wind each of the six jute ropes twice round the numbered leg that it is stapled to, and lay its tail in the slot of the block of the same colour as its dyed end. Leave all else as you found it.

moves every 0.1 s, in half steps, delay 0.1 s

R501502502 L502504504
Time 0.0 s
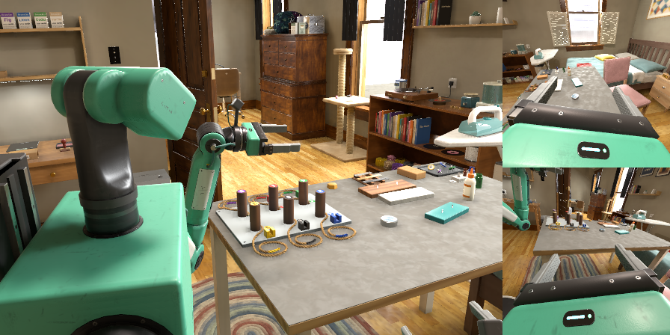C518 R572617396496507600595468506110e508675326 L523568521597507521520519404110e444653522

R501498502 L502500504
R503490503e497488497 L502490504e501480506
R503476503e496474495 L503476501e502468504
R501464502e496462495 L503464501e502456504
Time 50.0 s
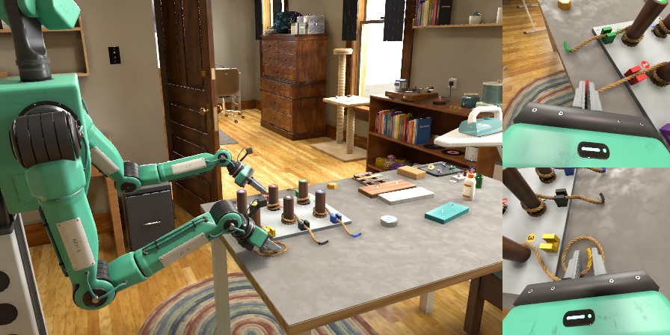C518 R511653525562567540554500416021e395647478 L509650636576563486483500402006e378628628

hold
hold
R504502500 L504496498
R504480500500498500500 L500476500
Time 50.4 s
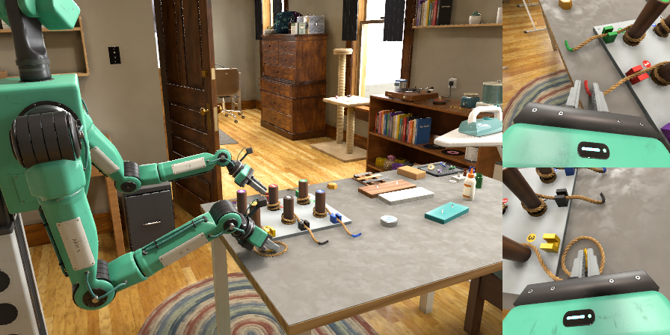C518 R511653525563567540554500416006e395647478 L509650636576564487483500401022e378628628

R503450501499494498500e515500495 L491452500e485500511
R501424502500484496500e533502486 L471438493
R499410503499476494500e538498501 L452438484
R495404504501472493500e538492518 L431460476501498502500
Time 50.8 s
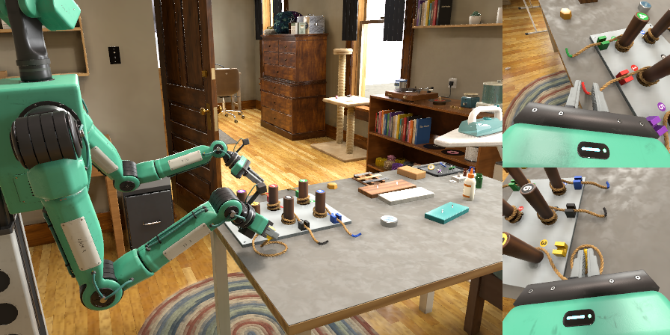C518 R511640525561566545560498420006e400647477 L504639636576564487483500401022e376628630

R492402508501472493500 L416484467499496503500
R488402507499472492500 L410500463499496503500
R485402506499472492500e564488492 L411502460501496502500
R481404511500470491500e565486494 L411504460502496504500
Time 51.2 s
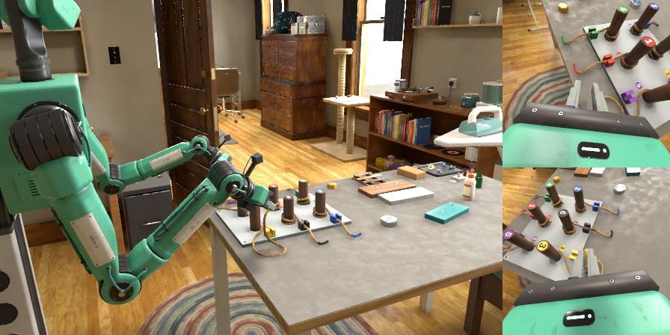C518 R508618527554562556575494435006e411645480 L486634629575565490486500401022e360631632

R477404512500470491500e568482501 L409504461500496504500
R473406514501472493500e568478510 L412504464499496503500
R469408513501472493500e574472499 L415504465499496503500
R465410515500470491500e574468499 L430504469
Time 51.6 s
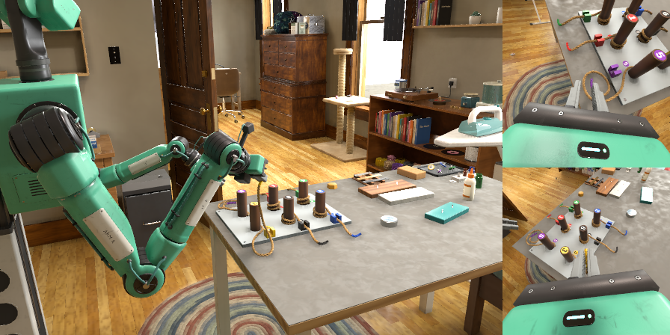C518 R502597530545559567587489452006e426641480 L466634622575566493490500401022e342633630

R462412514499470492500e569462514 L448504477502498504500
R458414518499472494500e565458529 L473504488
R458418518501474493500e568456516 L491504495
R461430517501476493500e572458486
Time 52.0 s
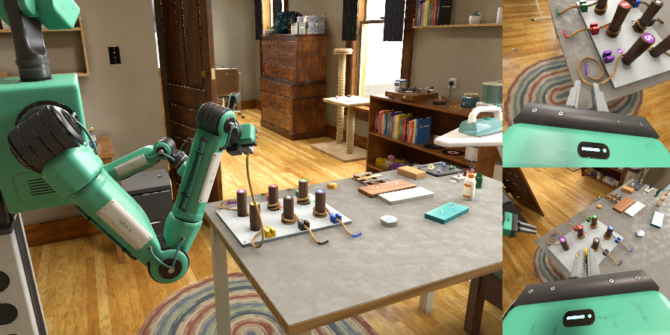C518 R493577534533557575594483471006e441633482 L456634618574567494492501400022e331632628

R470446511500480496500e566462467
R483472505501488497500e538474477
R496492502e512490493
Re502500499
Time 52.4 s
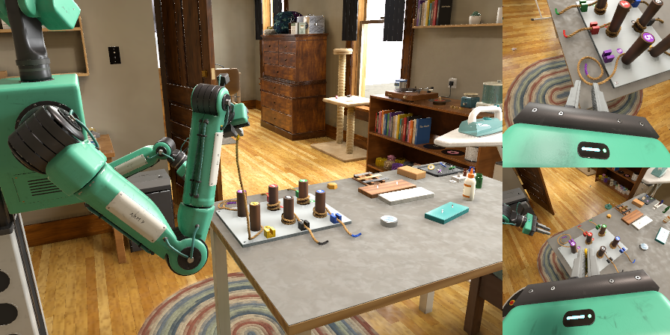C518 R487567536526556579596479483006e454626478 L456634618574567494491501400022e331633628

hold
hold
hold
hold
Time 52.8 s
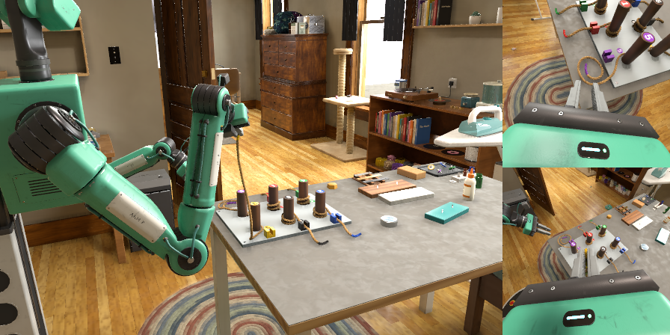C518 R487567536526555579596479482006e454626478 L456634618574567494491501400022e331633628

R506502498
hold
hold
hold
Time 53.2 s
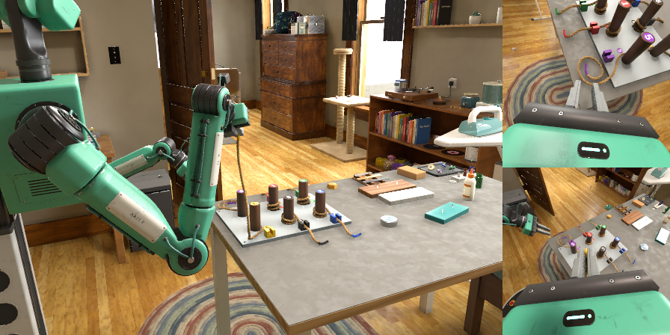C518 R487567536526555579596479482006e454626478 L456634618574567494491501400022e331633628

hold
hold
hold
R473504527
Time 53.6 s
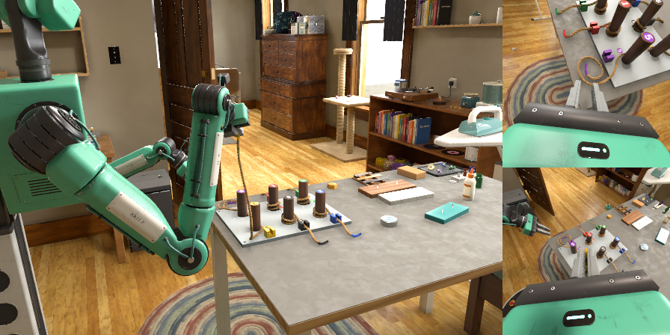C518 R487567536526555579596479482006e454626478 L456634618574567494491501400022e331633628

R446506556
R441508580 L503504501
R455510593
R483518601
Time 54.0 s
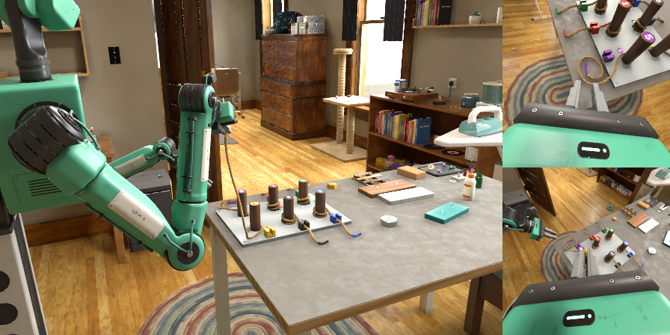C518 R477568549527555579596479482006e451627484 L456635618574567494492501400022e331633628

R507526602e484498533
R534532594
R557536582
R578538564
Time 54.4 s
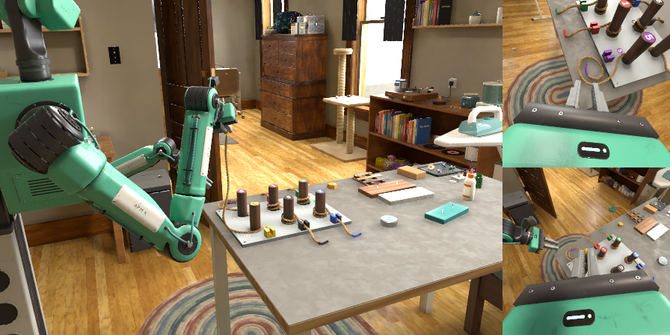C518 R480573570526556579596480483006e447626492 L456635618574567494491501400022e331633628

R593536545500500500500
R604536518e524488485
R609538494e527490473
R601538467e523498462
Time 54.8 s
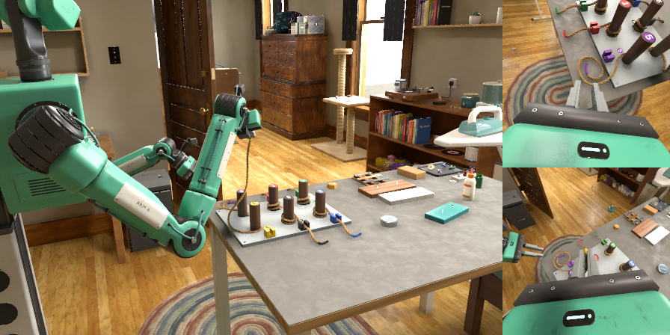C518 R499580578526556579596480483006e450624493 L456635618574567494491501400022e331633628

R594536444e519502453 L506504498
R576536424e510510443 L523516497500496500500
R557536410501502502500e501518436 L543532494500492500500
R533536401499504503500 L560542492499490498500
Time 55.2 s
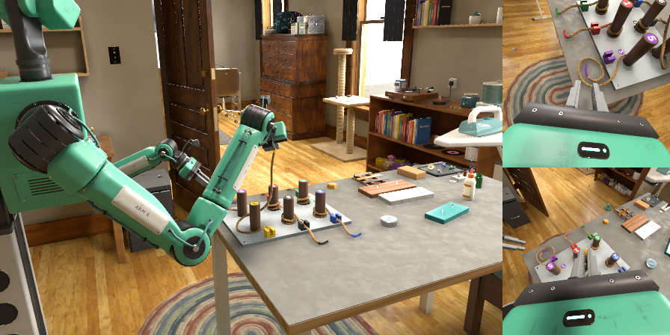C518 R516588566526556579596480483006e454624483 L459637618574567495493501400022e332633627

R512536397499506503500 L564546492499490498500
R486534397500508504500 L560546494500490500500
R464532407498508505500 L554542494500492500500
R440530421498508505500 L542536497
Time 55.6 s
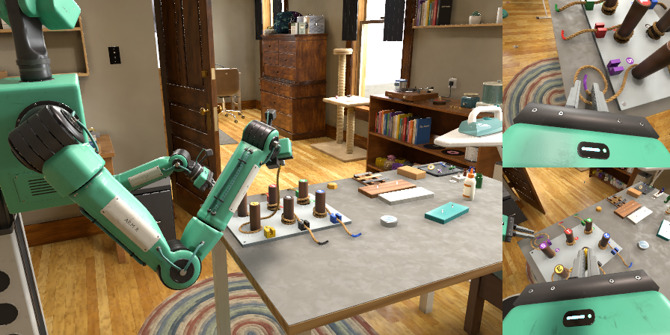C518 R516594544529557577596482478006e450630469 L472645616574567500500500400022e343639619

R422530440498508505500 L530530498500498500500
R409530465498508505500 L522524499
R400530491498508505500 L515518500
R402528521500508504500e424532500 L509510500
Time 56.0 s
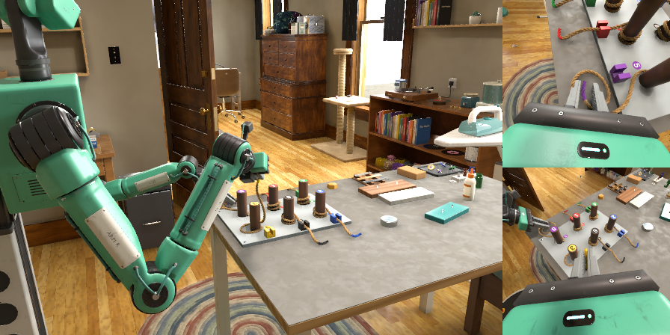C518 R498600533532559574595484472006e436639460 L478651616574567501502500400022e348640616

R411528545501508506500e431528517 L504508500500500500478
R427530568501508506500e436520543
R442530584500508504500e419516585
R465528596500508504500e411506617
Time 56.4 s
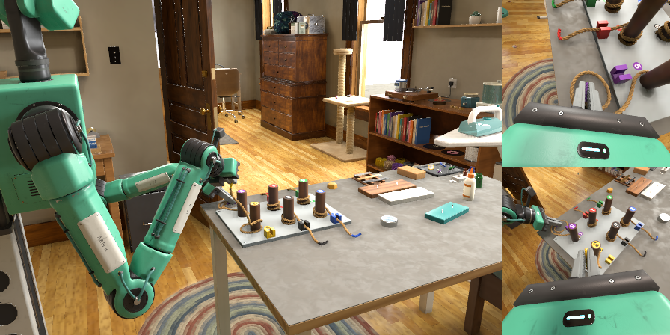C518 R480605544535560572593487466006e421645464 L478651616575566501502500400006e349641616

R485526602498508505500e432494606
R513526601498508505500e487488565
R539528594500508504500e531486530 L504508500501500502500
R565530579500508504500e559484511
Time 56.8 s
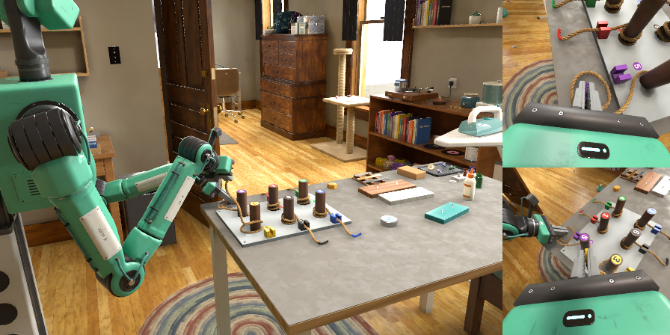C518 R478611565537562570591490460006e410644485 L478651616575566501502499400006e349640616

R583530562499508503500e560480513 L504504500
R599530538501508502500e555480516 L504480500
R605528511502508504500e537482521 L504452498500504500500
R606528478500508504500e532486508 L503424497500508500500
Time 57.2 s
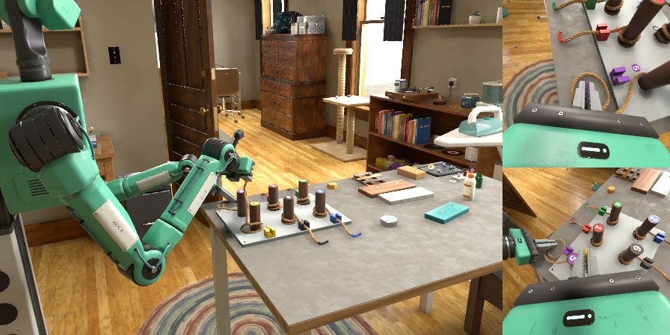C518 R496617577539563567589493455006e423640489 L479648616574567501502500400006e350640616

R599528453500508504500e531492487 L502408495499512498500
R584528427500510504500e521502467 L500402491499514498500
R566528411502510504500e493510479 L500400489499514498500
R541528399502510504500e476518474 L498398486499512498500
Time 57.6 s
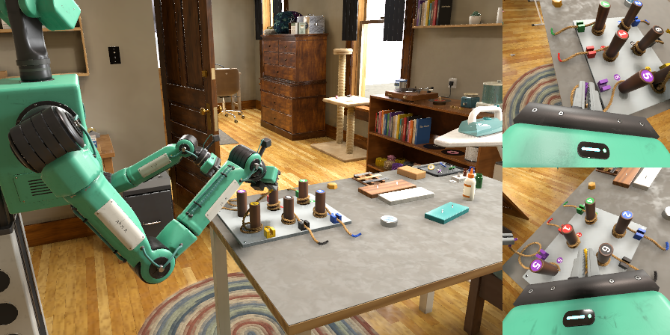C518 R514622566541565565586496450006e430637488 L478628615575566494493500400006e355636624

R522532395500510504500 L495402483501512497500
R511534390497508503500 L494402476501514497500e538476527
R506536393498508505500 L492404471499514498500e543474523
R507536395500508504500 L488404468499514498500e547472523
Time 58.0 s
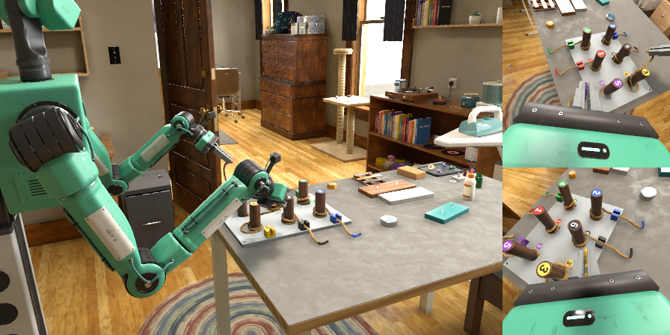C518 R518628543543566562583498444006e426641480 L476606610576564487483500401006e364631630

R509538400500508504500 L486408467499514498500e549470522
R516548417500508504500 L484410463499514498500e554468520
R521558438 L484410457499514498500e559464516
R515568465 L480412454499514498500e562462512
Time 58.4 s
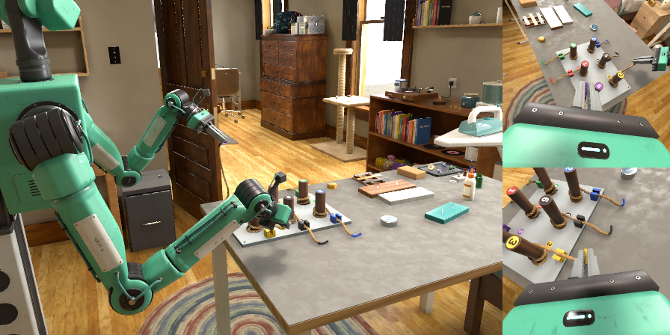C518 R520636524544567559580500440006e421645468 L472585603575563480473501404006e375625635

R507568486500502500500 L480418454499514498500e560458513
R503564497 L481430460499512498500e542448532
R502554499 L484446468500510500500e528448536
R502532499 L492470482e516470521
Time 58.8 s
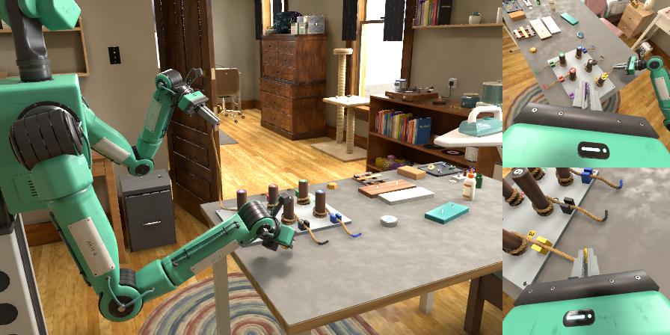C518 R521649521545567559579500439006e416646464 L467568594574562473465502406006e387615639

R502512499
hold
R502504499
hold
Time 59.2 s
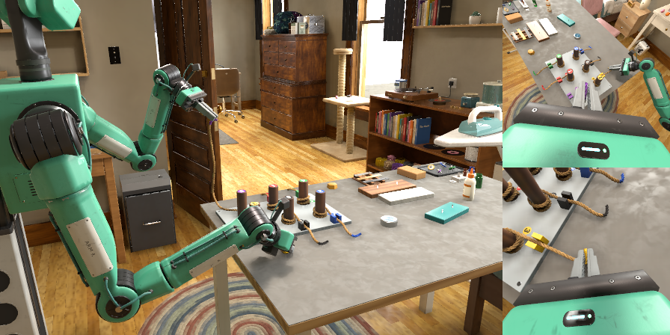C518 R521652521545567559579500439006e415646464 L466566593573562472463501407006e390611641

hold
hold
hold
hold
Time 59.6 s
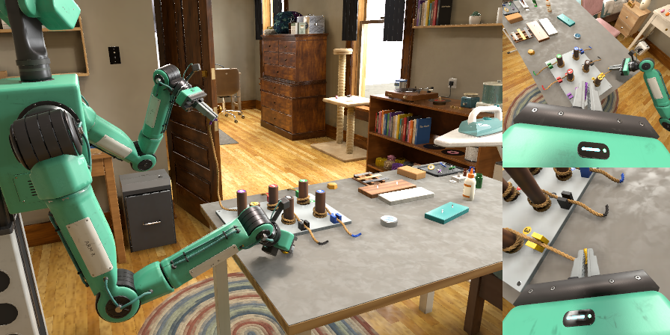C518 R521652521545567559579500439006e415646464 L466566593573562472463501407006e389611641

hold
hold
hold
hold
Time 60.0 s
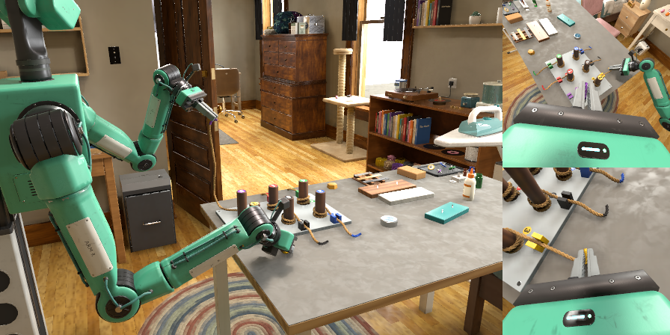C518 R521652521545567559579500439006e415646464 L466566593573562472463501407006e389611641

hold
hold
hold
hold
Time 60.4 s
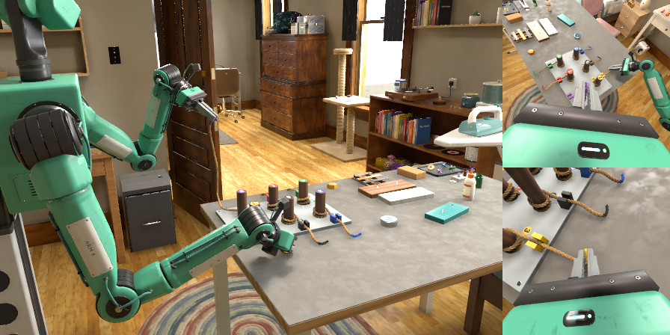C518 R521652521545567559579500439006e415646464 L466566593573562472463501407006e389611641

hold
hold
hold
R504504498500500500516 L501502458e512488503
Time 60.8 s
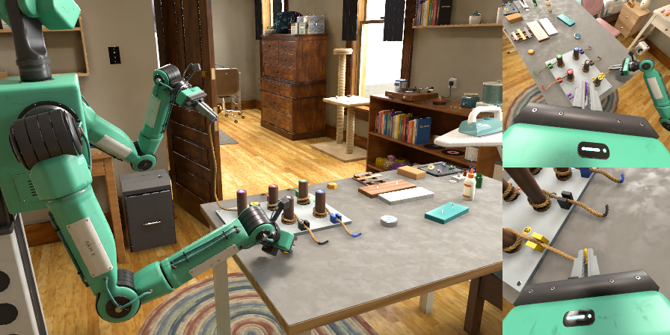C518 R521652521545567559579500439006e415646464 L466566593573562472463501407006e389611641

L501504417e530478500
L515506398e554484479
R502504499 L534510398e569494453
L557518410e565500444
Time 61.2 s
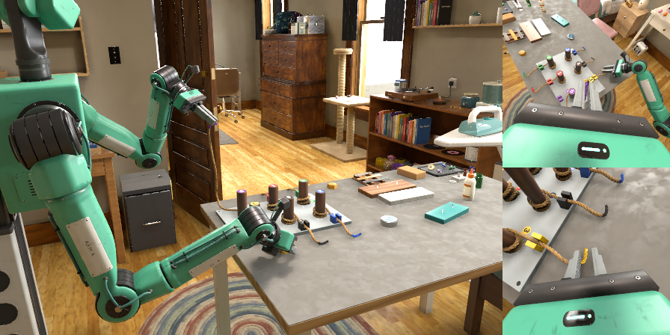C518 R521652521545567559579500439022e415646464 L467566576573562472463502407006e396608639

R502500499 L575526426e553504447
R498480496 L590532450
R497456493 L600536474
R489438485500498500500 L602538504499500498500
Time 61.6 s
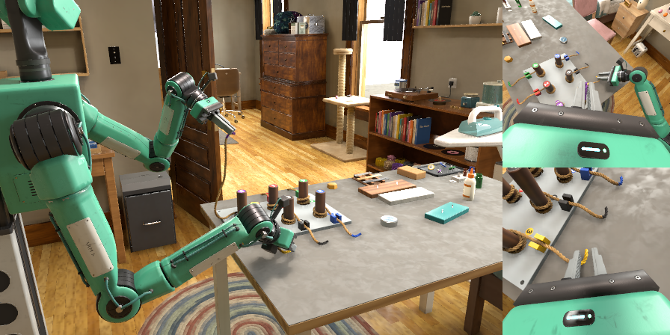C518 R521648520545567559579500439022e415646464 L484571562573562472463501407006e408608628

R482428477502498499540 L600538529
R472428466502496499540 L589538555
R464436457502496499540e496502465 L576538576
R457446451502496499540 L555538592
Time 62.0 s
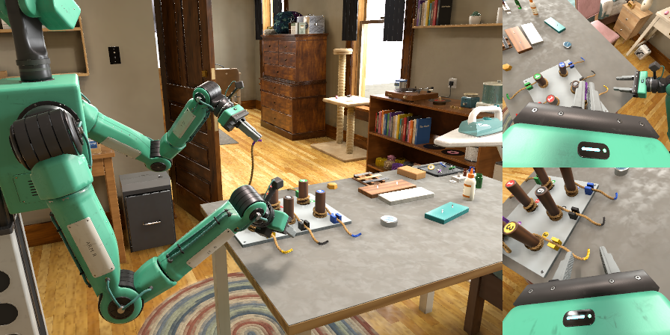C518 R516633514545566560580500441063e417646462 L503579568573562471463501407006e410608627

R455454452504494498540 L531538602e460508535
R463462459 L503536608e444514542
R473472468 L480536605500498500500
R487486484500498500500 L457534597500496500500
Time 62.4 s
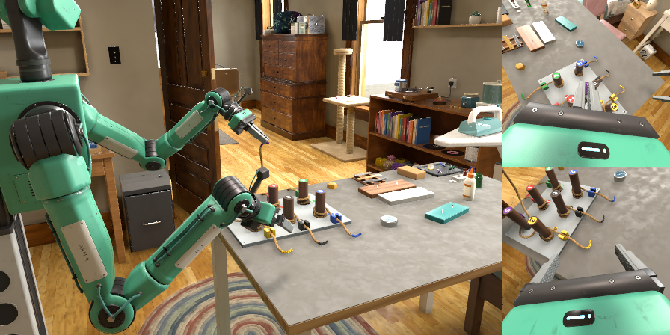C518 R507623505544565563582500443110e415647455 L508586589573562471463501407006e402609634

R498500494 L440534583501496502500
R502504499 L420534563
L408532540501498502500
L403530512501496502500e397522525
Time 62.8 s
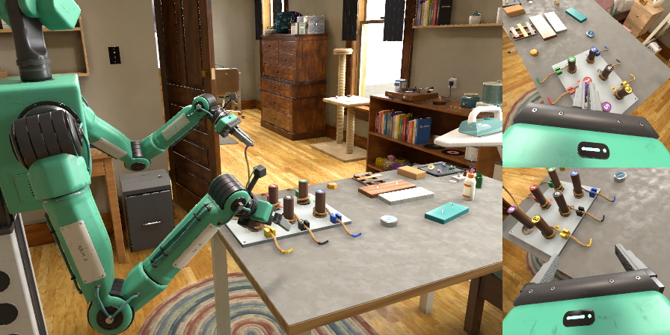C518 R505621504543565563582500443110e415646454 L493593605574562473465501406006e384612644

L403528487e405522513
L410528458499498503500
L423528433499498503500
L445530413501496502500
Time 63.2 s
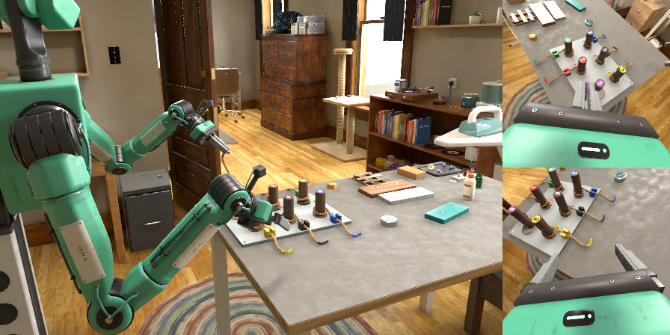C518 R505621504543565563582500443110e415646454 L472598601574563475468501405006e364616647

L466530401501496502500
L492528395499498503500
L513528394499498503500
L539530403
